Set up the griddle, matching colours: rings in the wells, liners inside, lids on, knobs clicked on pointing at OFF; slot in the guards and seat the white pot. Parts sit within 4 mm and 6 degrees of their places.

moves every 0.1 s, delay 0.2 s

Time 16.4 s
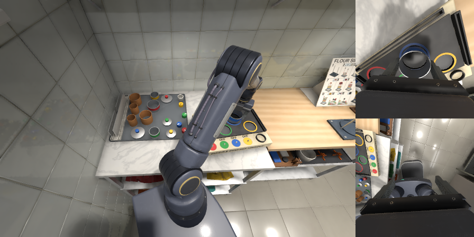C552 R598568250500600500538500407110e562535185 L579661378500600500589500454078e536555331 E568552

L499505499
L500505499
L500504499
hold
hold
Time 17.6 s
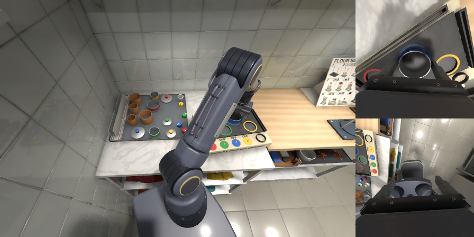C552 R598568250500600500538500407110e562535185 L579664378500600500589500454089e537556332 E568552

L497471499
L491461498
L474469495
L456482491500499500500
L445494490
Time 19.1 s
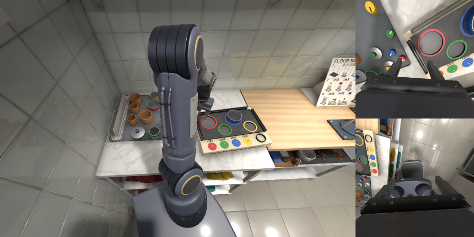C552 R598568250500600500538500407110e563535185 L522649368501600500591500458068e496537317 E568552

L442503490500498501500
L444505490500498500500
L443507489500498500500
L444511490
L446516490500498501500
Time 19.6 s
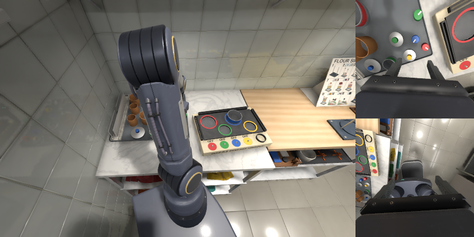C552 R598568250500600500538500407110e563535185 L496651363500600500592500461068e486536309 E568552

L455522491
L463526494
L476524496
L488518498
L497509499
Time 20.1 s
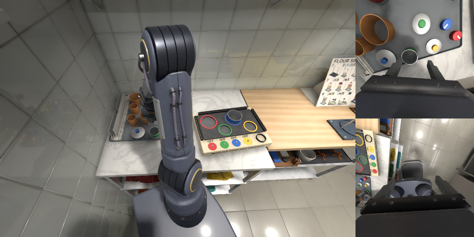C552 R598568250500600500538500407110e563535185 L470659358500600500593500464068e495539320 E568552

L500503499
hold
hold
L500504499
L500510499
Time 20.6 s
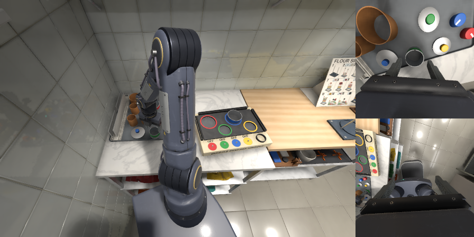C552 R598568250500600500538500407110e563535185 L465666358500600500593500464068e497542327 E568552

L500516499
L499519500
L499518499
L499513499e502510514
L500506498
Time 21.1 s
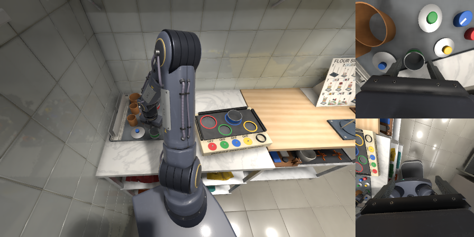C552 R598568250500600500538500407110e563535185 L466670358500600500593500463068e498546333 E568552

hold
L500499499
L500499499500499500485
hold
hold
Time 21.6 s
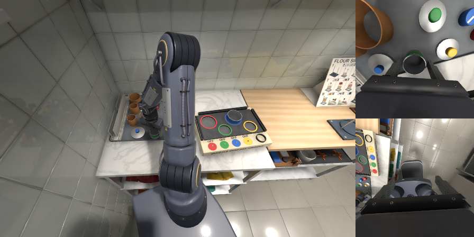C552 R598568250500600500538500407110e563535185 L466675358500600500593500464068e498549337 E568552

hold
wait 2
L500492499
L501483498
L509471498
L520465499
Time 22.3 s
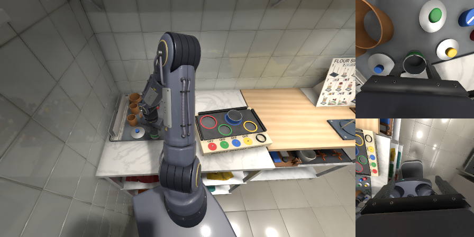C552 R598568250500600500538500407110e563535185 L466675358500600500593500464057e499548336 E568552

L535466499e483474449
L545473498e468481451
L552480499
L553486499
L557491499
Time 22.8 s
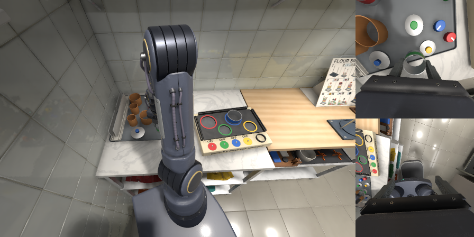C552 R598568250500600500538500407110e563535185 L479660358500600500593500464057e492537315 E568552

L557494499
L556496499
L557497499
L557499499
L556499499
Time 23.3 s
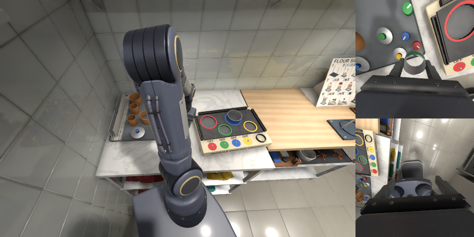C552 R598568250500600500538500407110e563535185 L507655358499600500593501464057e488536312 E568552

L557499500
L556499499
L556500499
L557500499
L552502499
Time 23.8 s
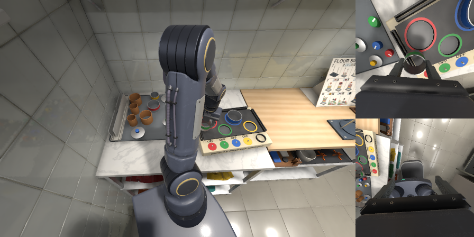C552 R598568250500600500538500407110e563535185 L537655358499600500593501464057e505538318 E568552

L544504499
L531507499
L517508499
L506505499
hold
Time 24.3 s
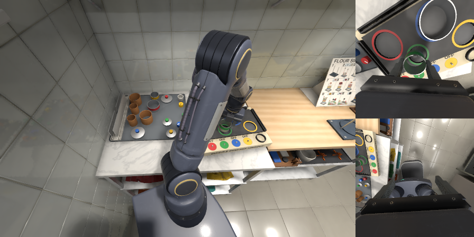C552 R598568250500600500538500407110e562535185 L560657358499600500593500464057e522542320 E568552

L499499500
hold
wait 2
L499500499
L499502499
L499505499
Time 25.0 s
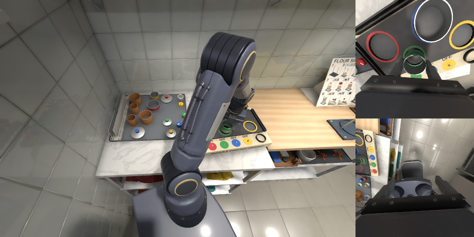C552 R598568250500600500538500407110e562535185 L563659358500600500593500464057e524543321 E568552

L499506499
L499505499
L499505499
L500505499
L500505499
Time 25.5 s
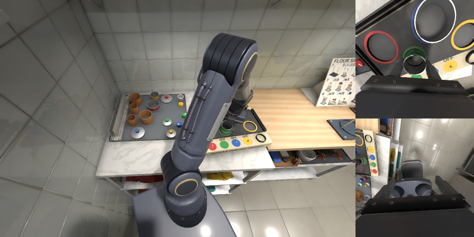C552 R598568250500600500538500407110e562535185 L563661358500600500593500464057e526544322 E568552

L500505499
L499504499
hold
hold
L499500500500500500511
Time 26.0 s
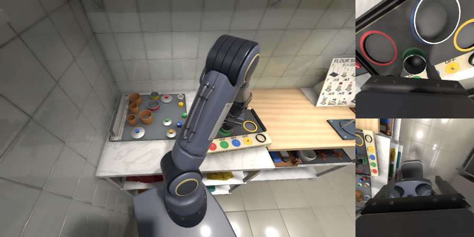C552 R598568250500600500538500407110e562535185 L563664358500600500593500464057e528545323 E568552

hold
hold
hold
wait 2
L499497499
L500490498
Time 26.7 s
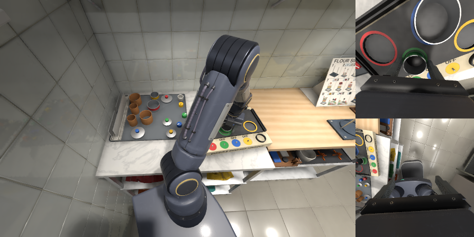C552 R598568250500600500538500407110e562535185 L563664358500600499593500464068e528545323 E568552

L499481499500500500523
L496468501
L489462504
L472471513
L457486521
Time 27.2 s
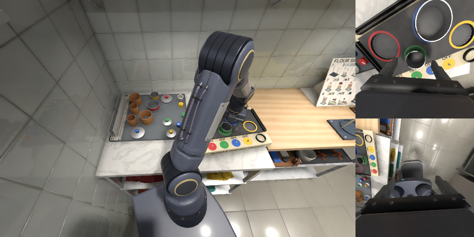C552 R598568250500600500538500407110e562535185 L562655358500600499593500464091e523542320 E568552

L448496525
L446498526
L447499526
L448499525
L448500525
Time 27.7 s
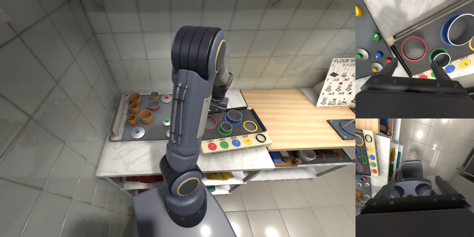C552 R598568250500600500538500407110e563535185 L539649370500600499593500464091e508539320 E568552

L448499525
L447499525
L448499525
L447500525
L447501526
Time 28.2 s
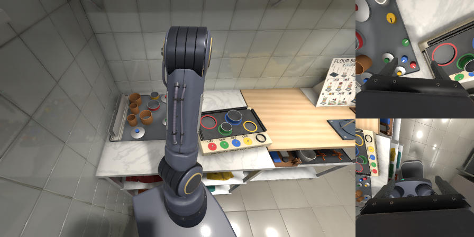C552 R598568250500600500538500407110e563535185 L513649383500600499593500464091e503540323 E568552

L447502525
L448503525501501500500
L448505525
L447508525
L450512524
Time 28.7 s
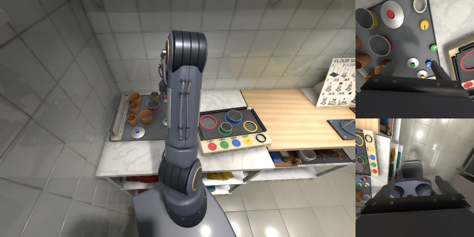C552 R598568250500600500538500407110e563535185 L485651396500600499593500464091e503546333 E568552

L451516523
L458523520
L468526514
L481523508
L492516503
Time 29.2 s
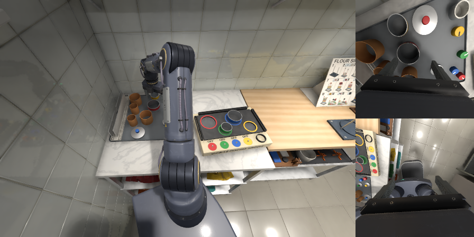C552 R598568250500600500538500407110e563535185 L462660408500600499593500463091e497560349 E568552

L498508500
hold
hold
L500504499
L500509499
L500516499
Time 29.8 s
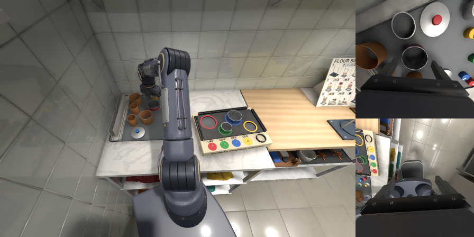C552 R598568250500600500538500407110e563535184 L458666410500600500593500463091e495566353 E568552

L500519499
L499518499
L499513499
L499506499
hold
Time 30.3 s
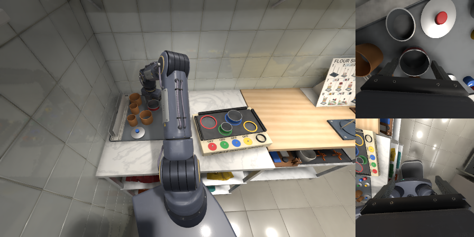C552 R598568250500600500538500407110e563535184 L459674410500600500593500463091e494570356 E568552

hold
L500499499500500500485
hold
hold
hold
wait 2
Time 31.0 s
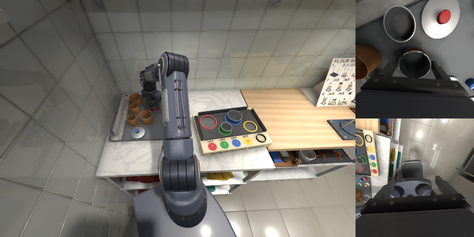C552 R598568250500600500538500407110e563535185 L458676410500600500593500464090e494571357 E568552

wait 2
L500492499
L501483498
L506471496
L513464492
L525462487500502500500
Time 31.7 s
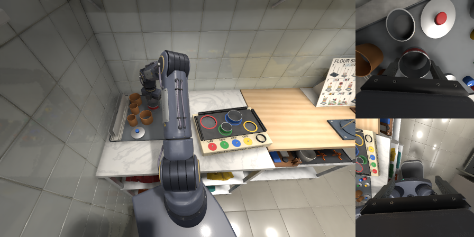C552 R598568250500600500538500407110e563535184 L459671410500600500593500464078e494570356 E568552

L536467482500503500500
L545475478500504500500
L547483477499504500500
L548488476499504500500
L549492476500503500500
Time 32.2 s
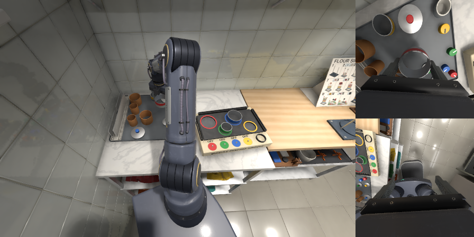C552 R598568250500600500538500407110e563535185 L476656402500600500591500459078e500554343 E568552

L551495476500504500500
L551497475500504499500
L550498475500504499500e508490482
L549498476500504500500e508492485
L550499476500504500500
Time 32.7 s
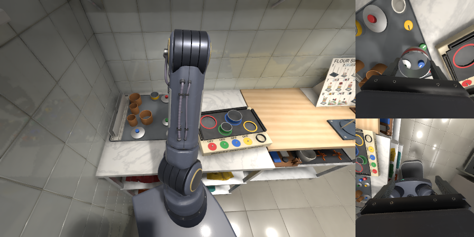C552 R598568250500600500538500407110e563535185 L502653390500600500589500453078e504545331 E568552

L551499475500503500500
L551500474499503499500
L549501476499504499500
L544506478500504500500
L538510481
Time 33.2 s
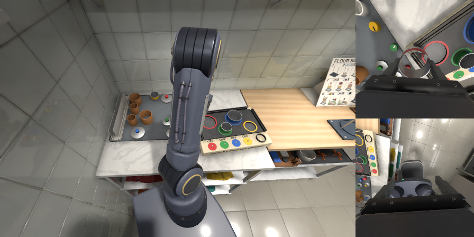C552 R598568250500600500538500407110e563535185 L528653378500600500585500448078e508541324 E568552

L524512487
L512511494
L503507497
L500502499
L499500499500501499500
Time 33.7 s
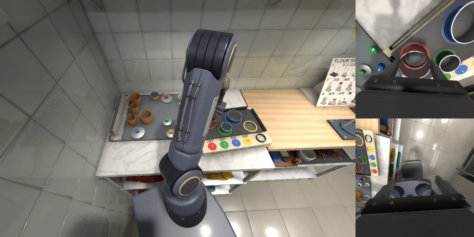C552 R598568250500600500538500407110e562535185 L542658372499600500584501446078e516543325 E568552

hold
L499499499
hold
L499501499
L499503499
L499505499
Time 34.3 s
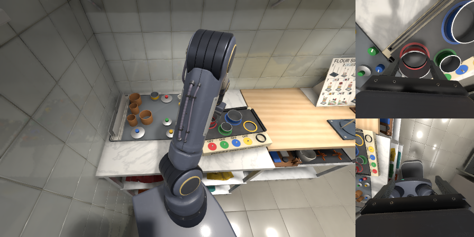C552 R598568250500600500538500407110e562535185 L542659372500600500583500445078e516543325 E568552

L500505499
L500505499
L499505499
L499505499
L499505500
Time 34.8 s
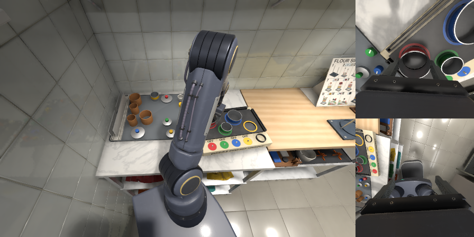C552 R598568250500600500538500407110e562535185 L542662372500600500583500445078e518544326 E568552

L500505500
hold
hold
hold
L499499499
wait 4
L500499499500500500511
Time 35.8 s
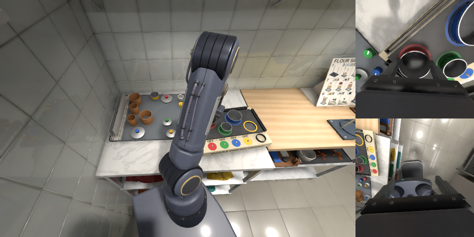C552 R598568250500600500538500407110e562535185 L542664372500600500583500445078e519545328 E568552

hold
hold
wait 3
L499496499
L499489499
L498477500500500500480
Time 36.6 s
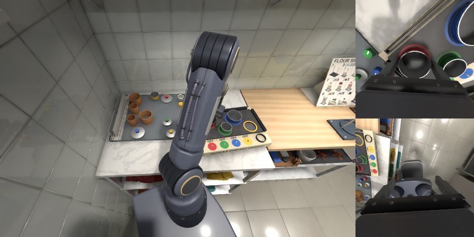C552 R598568250500600500538500407110e562535185 L542664372500600500583500445089e519545328 E568552

L497464501
L487462508500501500500
L471472520500504500500
L457484530500508500500
L453492533500513500500
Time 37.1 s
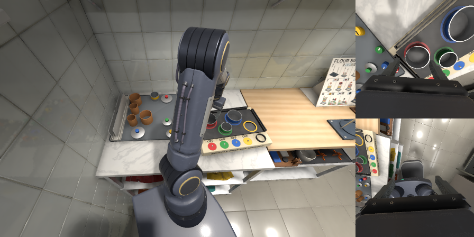C552 R598568250500600500538500407110e562535185 L539650375500600500583500444073e511541323 E568552

L451495534500516500500
L452497533500516500500
L451497534501517500500
L452498534501517500500
L452499534501517500500
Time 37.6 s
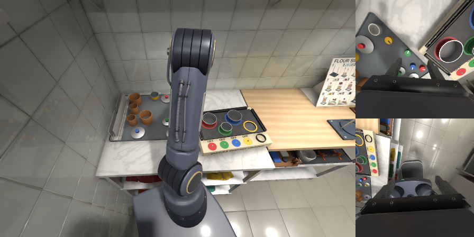C552 R598568250500600500538500407110e563535185 L515647392500600499567499426069e506543328 E568552

L452500534501516500500
L451501534501516500500
L451502533500517500500
L453504532500517500500
L452507533501517500500
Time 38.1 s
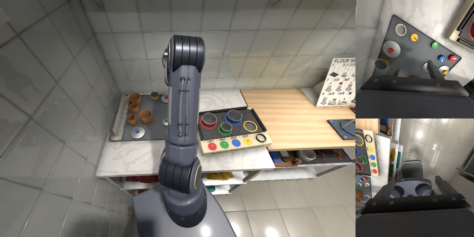C552 R598568250500600500538500407110e563535185 L492647408500600500545500411069e503551340 E568552

L454511532501516500500
L455516531501516500500
L460523528501515500500
L467530523501512500500
L478530515501508500500
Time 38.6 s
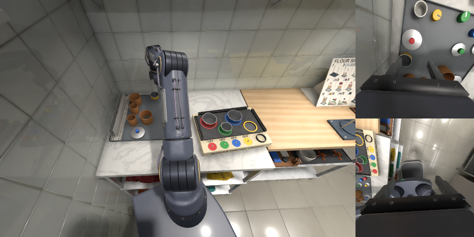C552 R598568250500600500538500407110e563535184 L468652425501600499517499402069e494569355 E568552

L489523507
L496514502501501501500
hold
L500501499
hold
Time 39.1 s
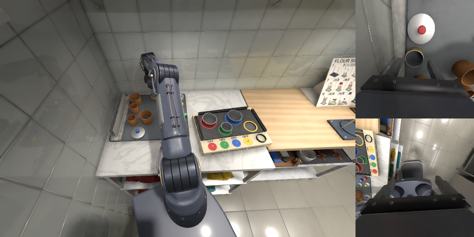C552 R598568249500600500538500407110e563535184 L458666432500600500505500400069e486584362 E568552

hold
L499503499
L499509499
L499516499
L500520499
L500518499
